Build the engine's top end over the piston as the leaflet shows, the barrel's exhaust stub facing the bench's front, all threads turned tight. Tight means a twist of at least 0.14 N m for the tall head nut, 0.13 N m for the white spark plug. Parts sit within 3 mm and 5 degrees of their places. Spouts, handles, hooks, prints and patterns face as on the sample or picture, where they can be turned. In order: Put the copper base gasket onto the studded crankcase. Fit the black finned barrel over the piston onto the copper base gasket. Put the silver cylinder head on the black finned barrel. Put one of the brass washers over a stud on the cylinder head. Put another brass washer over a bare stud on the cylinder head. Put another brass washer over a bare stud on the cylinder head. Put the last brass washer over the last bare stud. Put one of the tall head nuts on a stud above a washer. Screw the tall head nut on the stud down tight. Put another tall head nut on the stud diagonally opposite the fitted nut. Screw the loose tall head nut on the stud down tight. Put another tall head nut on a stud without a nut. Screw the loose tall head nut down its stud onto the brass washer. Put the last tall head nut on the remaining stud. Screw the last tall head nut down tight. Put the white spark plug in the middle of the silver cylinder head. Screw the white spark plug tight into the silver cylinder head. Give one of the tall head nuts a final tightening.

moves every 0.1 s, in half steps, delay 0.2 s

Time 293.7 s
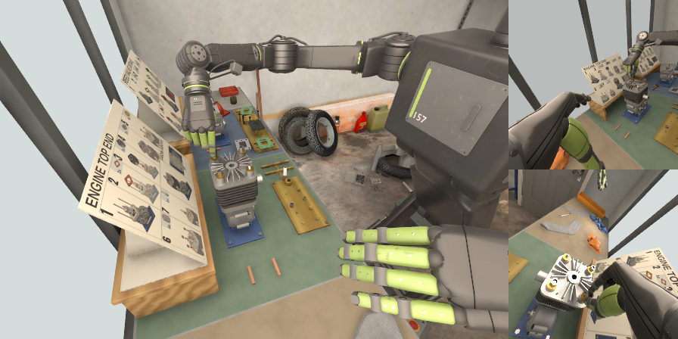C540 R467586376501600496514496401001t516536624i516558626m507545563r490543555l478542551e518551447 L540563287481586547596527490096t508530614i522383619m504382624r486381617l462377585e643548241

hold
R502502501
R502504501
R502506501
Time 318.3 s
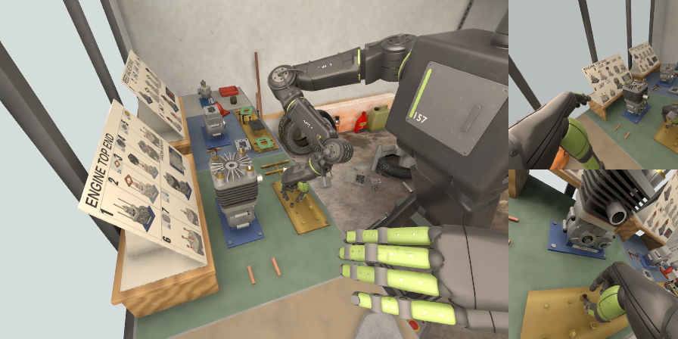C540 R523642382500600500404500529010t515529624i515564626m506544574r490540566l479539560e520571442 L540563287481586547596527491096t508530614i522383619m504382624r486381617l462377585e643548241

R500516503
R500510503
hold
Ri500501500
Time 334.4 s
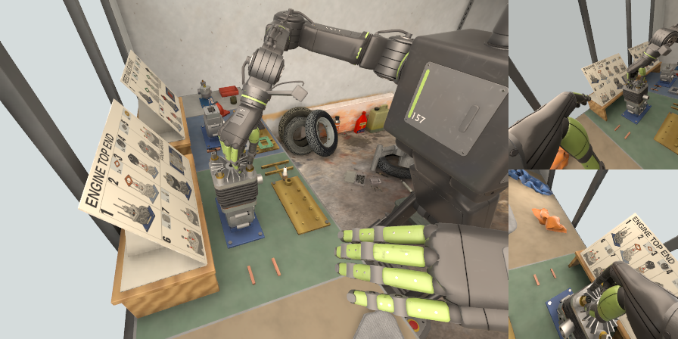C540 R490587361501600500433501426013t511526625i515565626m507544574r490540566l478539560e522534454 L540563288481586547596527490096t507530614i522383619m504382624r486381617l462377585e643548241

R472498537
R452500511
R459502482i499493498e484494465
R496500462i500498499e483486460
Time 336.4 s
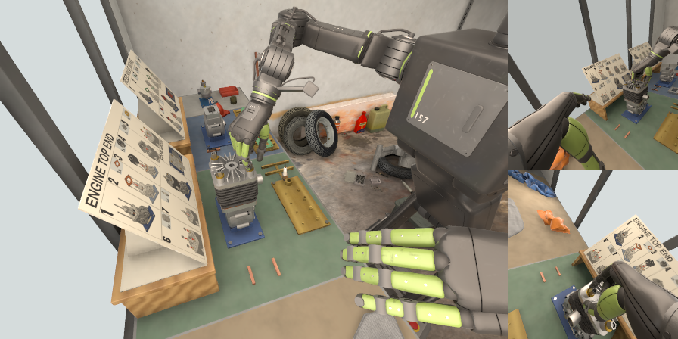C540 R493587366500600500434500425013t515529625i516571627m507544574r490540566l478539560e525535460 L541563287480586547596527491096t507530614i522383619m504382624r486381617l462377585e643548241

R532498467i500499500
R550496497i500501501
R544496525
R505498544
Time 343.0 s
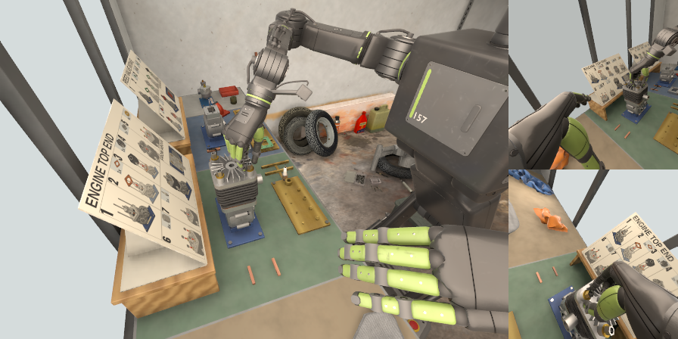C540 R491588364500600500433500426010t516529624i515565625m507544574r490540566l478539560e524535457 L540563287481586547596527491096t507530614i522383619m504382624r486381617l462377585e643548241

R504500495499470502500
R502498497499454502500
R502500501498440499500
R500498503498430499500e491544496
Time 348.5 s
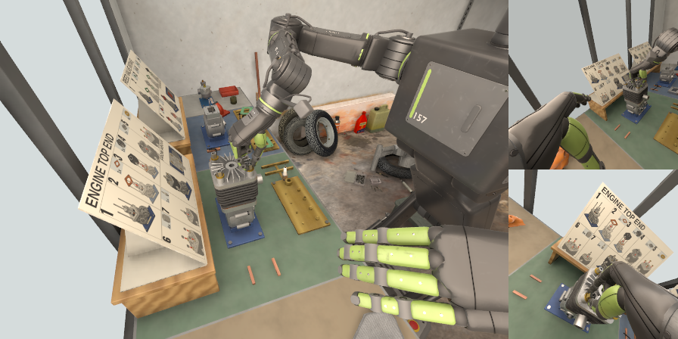C540 R491588363499600499405499469000t509536623i518555624m507545562r490543556l478542551e520537448 L540563287481586547596527490096t507530614i522383619m504382624r486381617l462377585e643548241

hold
R500498503500500500500
hold
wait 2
R502498504t514519493i502485493
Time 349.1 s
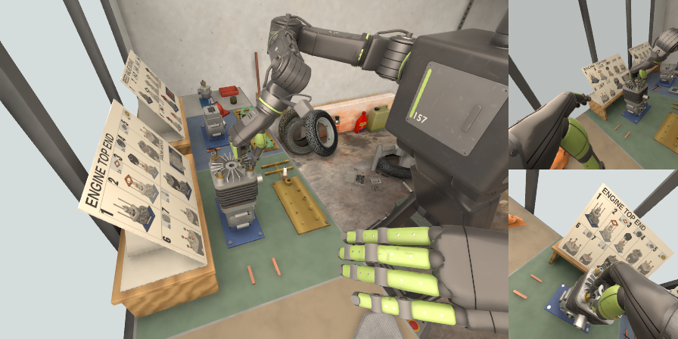C540 R491588363499600499405499468000t509536623i518555624m507545562r490543556l478542551e520537449 L540563287481586547596527491096t508530614i522383619m504382624r486381617l462377585e643548241

R501498506501502498500t502503499i500497499
R501498506t500498500i499502500
R501498506503502500500t500496500i499504500
Rt503493500i499507500m500499502r500499501l500499501
R501498506500500500500t506493501i498508500m500499506
Rt505496501m500498507r500498506l501498505
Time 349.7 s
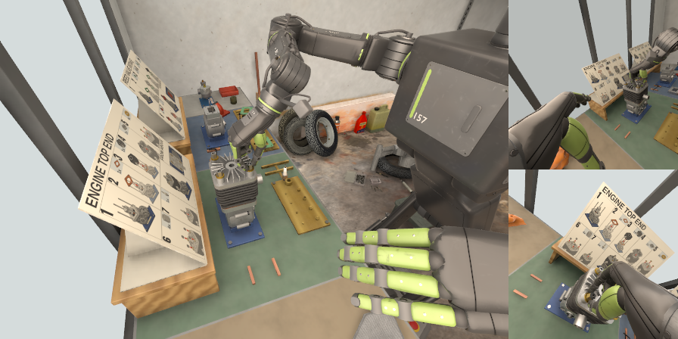C540 R491588363500600500405500469003t507534623i518558625m507545562r490543556l478542551e519537448 L540563287481586547596527491096t508530614i522383619m504382624r486381617l462377585e643548241

R504496501500502500500i498502501m500499507r500499504l501499504
R503484500t502501501m500500505r500499507
R503470502500498500500l501499503
R507454518500492500500m499500502r500499504
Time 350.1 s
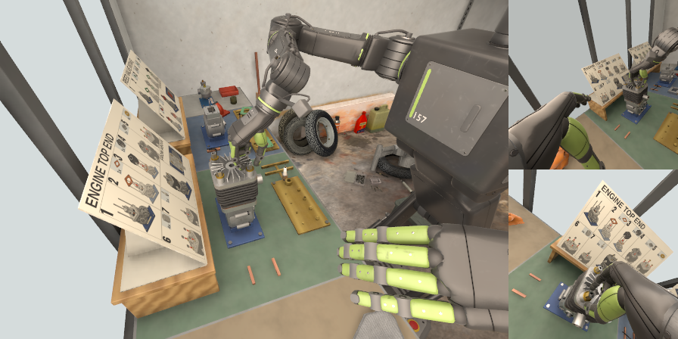C540 R491588363500600500405500470012t513528624i515566625m507543571r490541561l478540555e519536448 L540563287481586547596527490096t508530614i522383619m504382624r486381617l462377585e643548241

R514450535500484500500t501500500m499500502r500500502l501499502
R521466558498474499500r500500501l500500502
R527488573498466499500
R528498579500462500500
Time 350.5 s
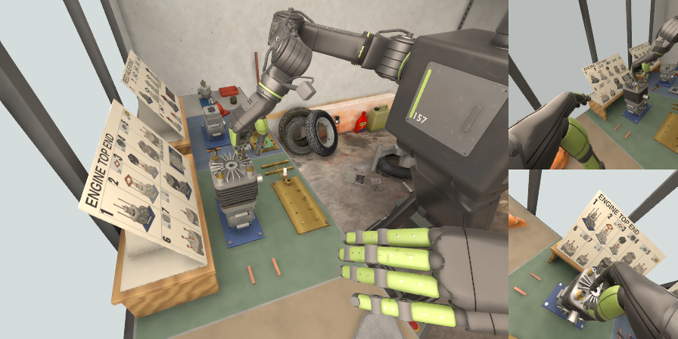C540 R493579368500600500408500462011t515528625i515565626m506543574r490540565l479538558e524534457 L540563287481586547596527491096t508530614i522383619m504382624r486381617l462377585e643548241

R528502576500462500500
R530508570498462499500
R531516566498460499500
R530524560500460500500
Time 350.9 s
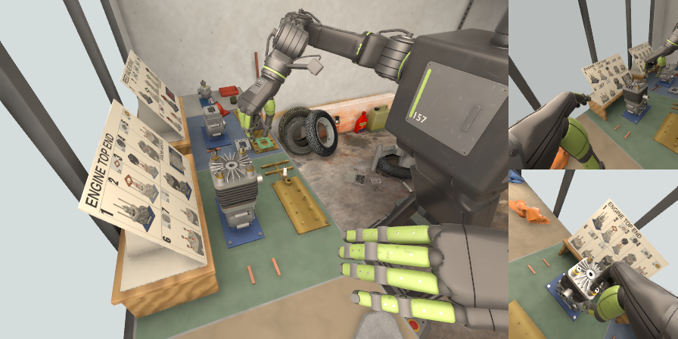C540 R498579383500600500419500441011t515528625i515565626m506543574r490540566l478539559e532538472 L540563288481586547596527491096t508530614i522383619m504382624r486381617l462377585e643548241

R529532554500462500500
R531542548500462500500
R532550544500462500500
R533558540500460500500
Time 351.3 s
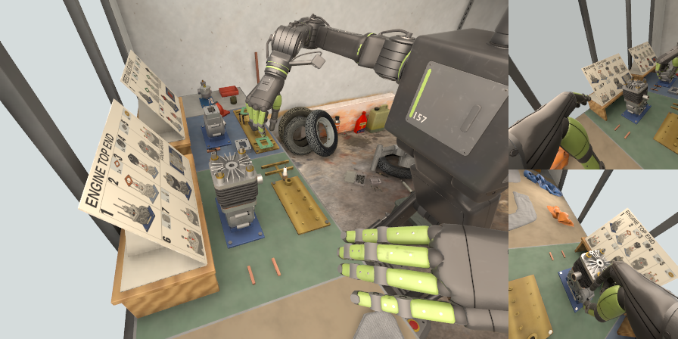C540 R504584396500600500440500420011t515528625i515565626m506543574r490540566l478539559e546544486 L540563287481586547596527490096t507530614i522383619m504382624r486381617l462377585e643548241

R532564537500460500500
R532564534500462500500
R532566534500462500500
R532566534500460500500
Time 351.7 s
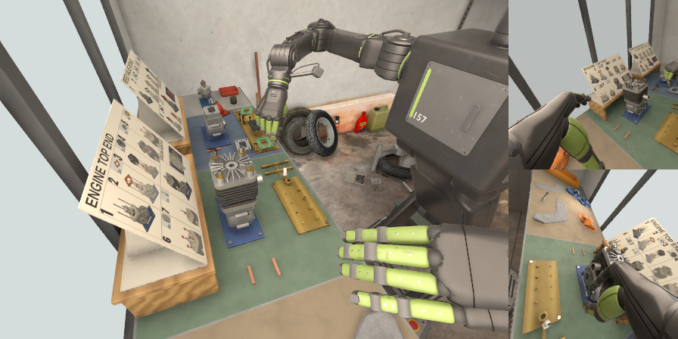C540 R512599405500600500469500405011t515528625i515565626m506543574r490540566l478539559e557549493 L540563288481586547596527490096t507530614i522383619m504382624r486381617l462377585e643548241

R530568533500462500500
R525572526502468501500
R522576521502476501500
R512564511500486500500
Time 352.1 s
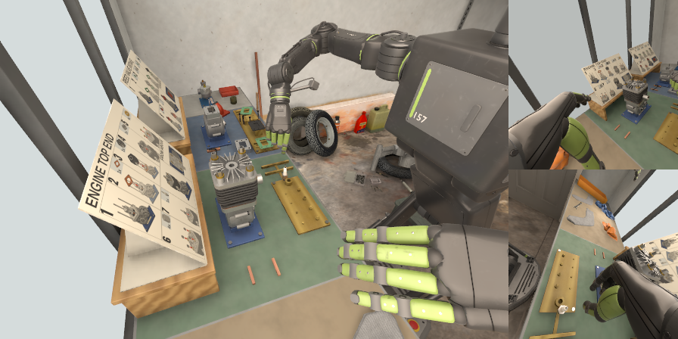C540 R517612412500600500493500400011t515528625i515565626m506543574r490540566l478539559e560550495 L540563288481586547596527490096t507530614i522383619m504382624r486381617l462377585e643548241

R505546504
R502524501
hold
hold
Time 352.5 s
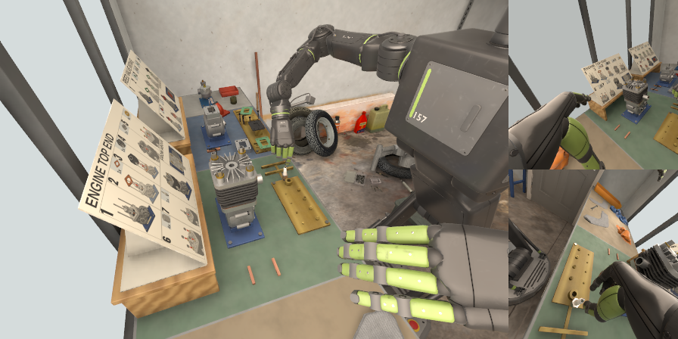C540 R520627415500600500505500400011t515528625i515565626m506543574r490540566l478539559e558553494 L540563288481586547596527490096t507530614i522383619m504382624r486381617l462377585e643548241

hold
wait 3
R502496497
hold
hold
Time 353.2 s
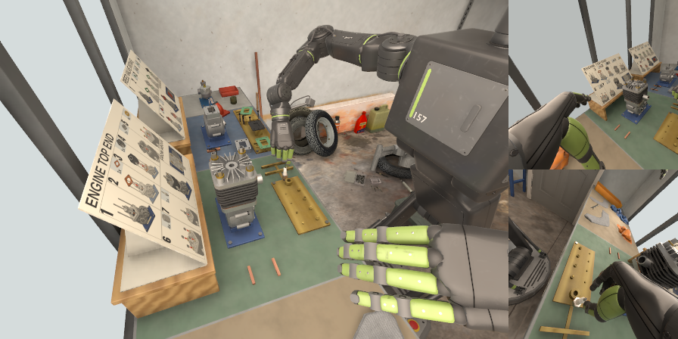C540 R520627415500600501505501400011t515528625i515565626m506543574r490540566l478539559e558553494 L540563288481586547596527490096t507530614i522383619m504382624r486381617l462377585e643548241

hold
R498510503
R495522506
R496526505e490500497
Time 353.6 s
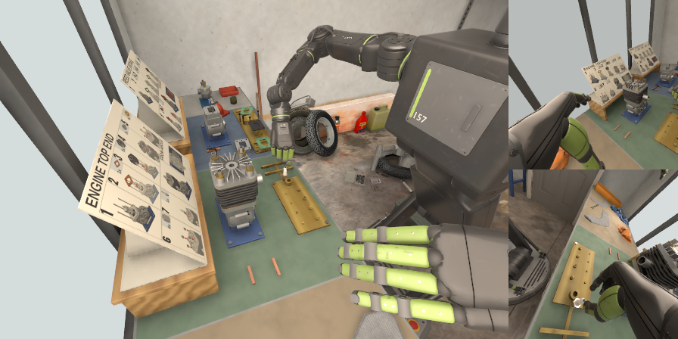C540 R520627414500600501505501400011t515528625i515565626m506543574r490540566l478539559e558553494 L540563288481586547596527490096t507530614i522383619m504382624r486381617l462377585e643548241

R500524503e491498496
R502522501
R503524500
R503522500
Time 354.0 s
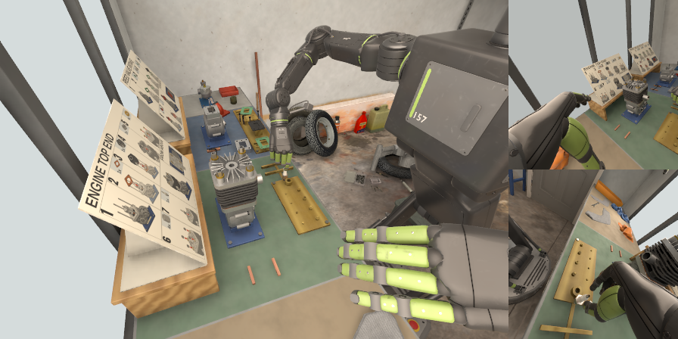C540 R519633415500600500505500400011t515528625i515565626m506543574r490540566l478539559e556553492 L540563288481586547596527490096t507530614i522383619m504382624r486381617l462377585e643548241

R502516501
R502508501
hold
hold
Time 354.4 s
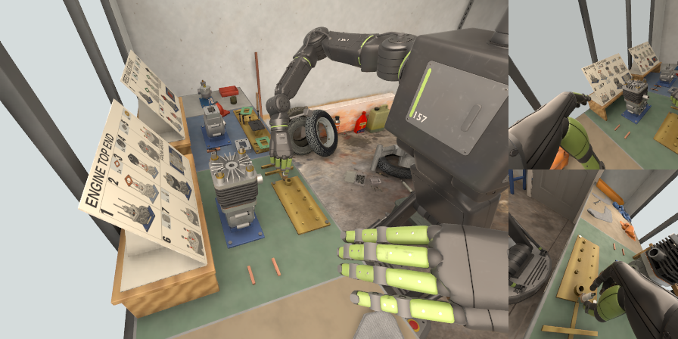C540 R519637415500600501505501400011t515528625i515565626m506543574r490540566l478539559e555554492 L540563288481586547596527490096t507530614i522383619m504382624r486381617l462377585e643548241

hold
Rt500506500i501494500
hold
Rt500506500i501493500
Rt500506500i500494500
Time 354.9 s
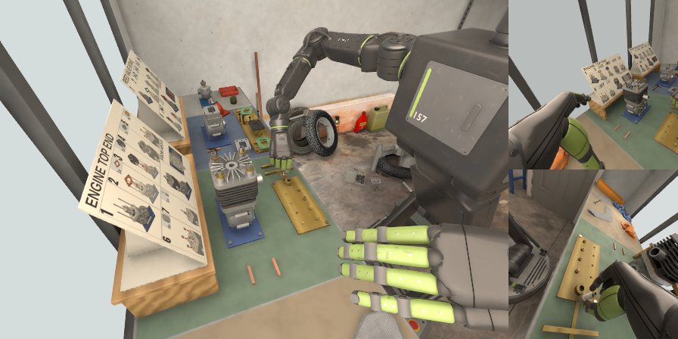C540 R519637415500600501505501400007t515531625i516563626m506543574r490540566l478539559e554554492 L540563288481586547596527490096t507530614i522383619m504382624r486381617l462377585e643548241

Rt500506500i500494500
Rt500505498i500495498
Rt501510496i502489495m500500497r500500498l500501498
Rt502516494i503484493r500500497l501500497
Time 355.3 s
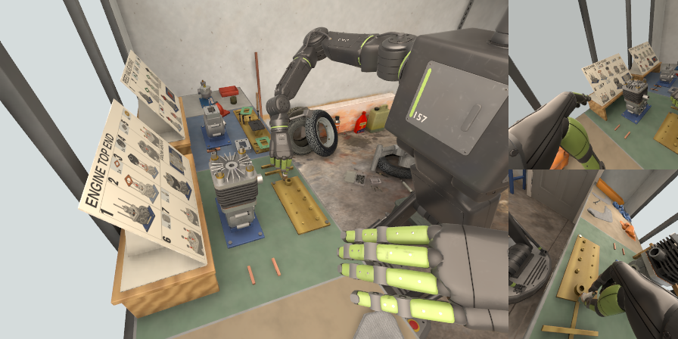C540 R519637415500600500505500400001t515535626i516558627m506543574r490540566l478539559e554554492 L540563287481586547596527490096t507530614i522383619m504382624r486381617l462377585e643548241

Rt502516494m501500497r500500497l501501497
Rt502516494m501500497r500500497l501501497
Rm500500497r500500497
Rm500500497r500500497l500500498
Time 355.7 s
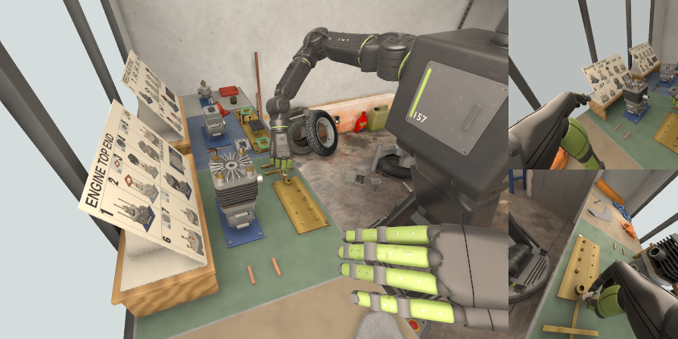C540 R519637415500600501505501400000t515536624i516557625m506543571r490540563l479540556e554554492 L540563288481586547596527490096t507530614i522383619m504382624r486381617l462377585e643548241

Rm500500497r500501497l500500498
R500492500
R500482500m500500497r500501497l500501498
R502470501
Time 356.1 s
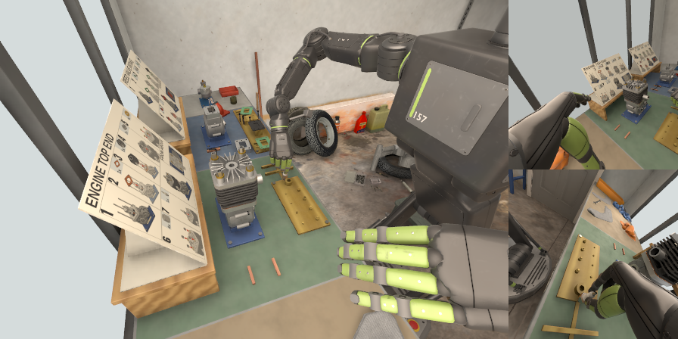C540 R519637415500600501505501400000t515536624i516557625m507544567r490541559l479540553e554554492 L540563288481586547596527490096t507530614i522383619m504382624r486381617l462377585e643548241

R502460501m500500497r500501498l500501498
R500442500
R500420497
R494406491500498500500m500501499r500501499
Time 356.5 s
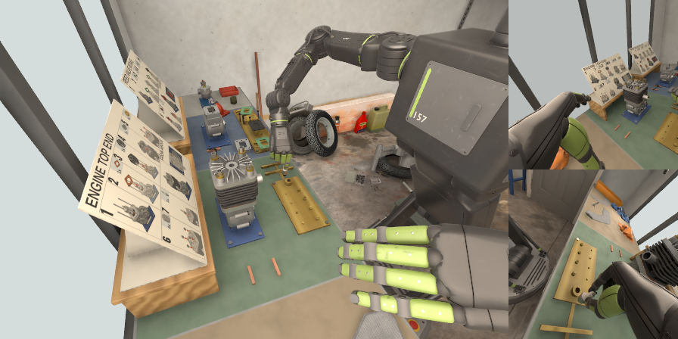C540 R519628415500600500505500400000t515536624i516557625m507544564r490542556l478541551e557552493 L540563288481586547596527490096t507530614i522383619m504382624r486381617l462377585e643548241

R484402481500494500500
R478404473500492500500
R473406470500492500500
R471406468500490500500e456478475 Le500502500
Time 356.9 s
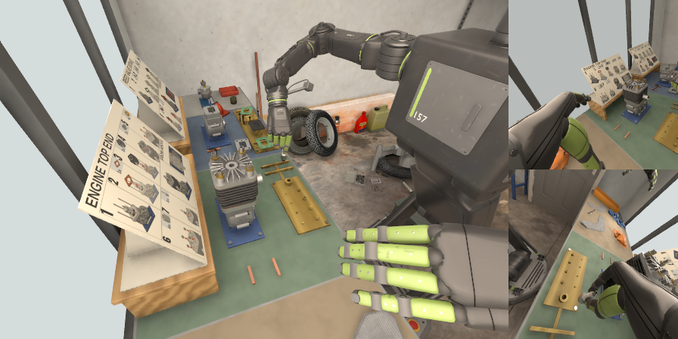C540 R517610412499600500508500400000t515536624i516557625m507545563r490543556l478541551e558550494 L540563288481586547596527490096t507530614i522383619m504382624r486381617l462377585e643548241

R472406467500490500500
R471406466500490500500
R469410464500490500500
R463416457500490500500
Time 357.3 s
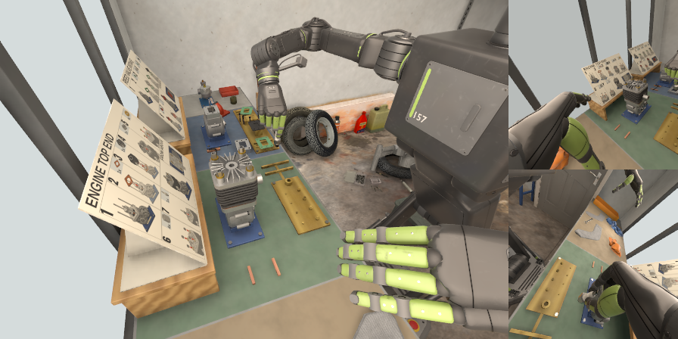C540 R510590405499600500515500401000t515536624i516557625m507545563r490543556l478541551e549546489 L540563287481586547596527490096t507530614i522383619m504382624r486381617l462377585e643548241

R454428448500490500500
R446446439500490500500e435468426
R438468433500490500500e437470417
R434486428500490500500
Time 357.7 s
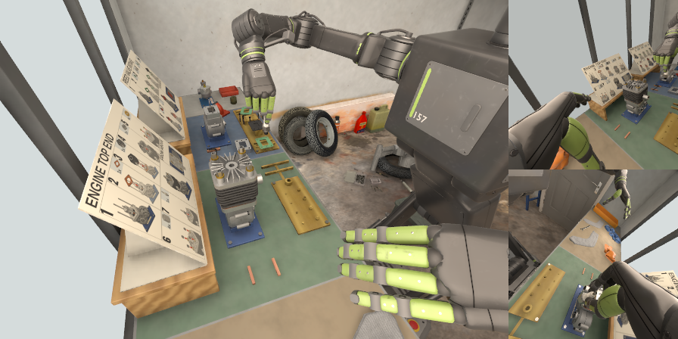C540 R501573394500600500523500403000t515536624i516557625m507545563r490543556l478541551e537541478 L540563288481586547596527490096t507530614i522383619m504382624r486381617l462377585e643548241

R433498427499492502500
R435504431500492503500
R441504438500492503500
R456506452499494502500
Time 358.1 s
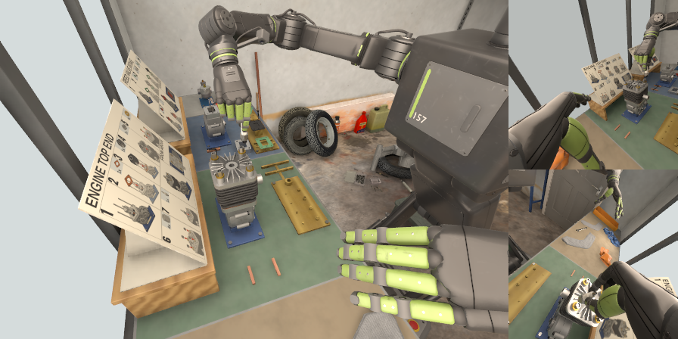C540 R486571378501600500529500404000t515536624i516557625m507545563r490543556l478541551e524537459 L540563287481586547596527490096t507530614i522383619m504382624r486381617l462377585e643548241

R470510470499496502500e484496448
R484506485e491494468
R495500496e497500488
hold
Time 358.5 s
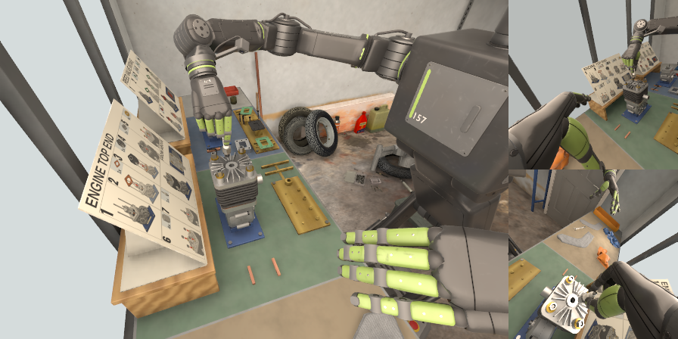C540 R477573368500600500534500406000t515536624i516557625m507545563r490543556l478541551e518537443 L540563287481586547596527491096t507530614i522383619m504382624r486381617l462377585e643548241

hold
hold
hold
hold
hold
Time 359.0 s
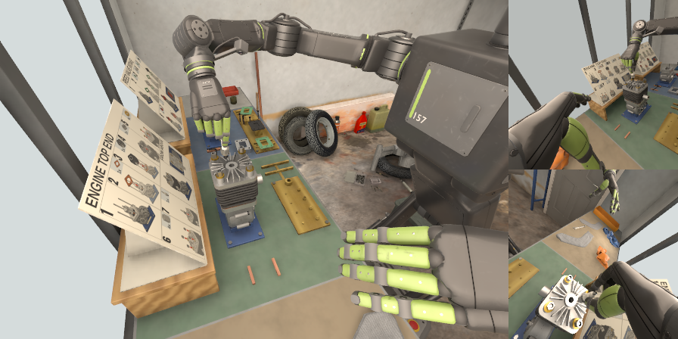C540 R477573368500600500534500406000t515536624i516557625m507545563r490543556l478541551e518537441 L540563287481586547596527490096t507530614i522383619m504382624r486381617l462377585e643548241

hold
R502498504
hold
R504498505
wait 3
R508506506497500500500
R514512508494500501500
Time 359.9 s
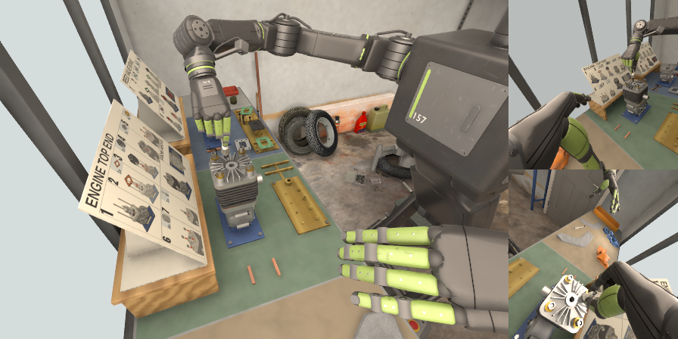C540 R477573369500600500534500406000t515536624i516557625m507545563r490543556l478541551e518537442 L540563287481586547596527490096t507530614i522383619m504382624r486381617l462377585e643548241

R514516508494500498500
R511518506
R506520502
R503518502
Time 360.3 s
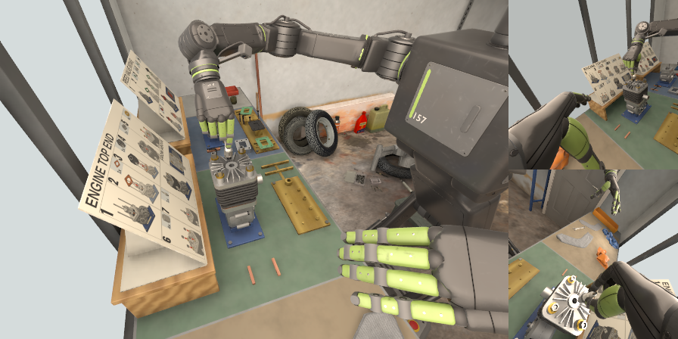C540 R479576369500600497533497406000t515536624i516557625m507545563r490543556l478541551e518539446 L540563287481586547596527490096t507530614i522383619m504382624r486381617l462377585e643548241

R500510503
R500502503499500502500
hold
hold
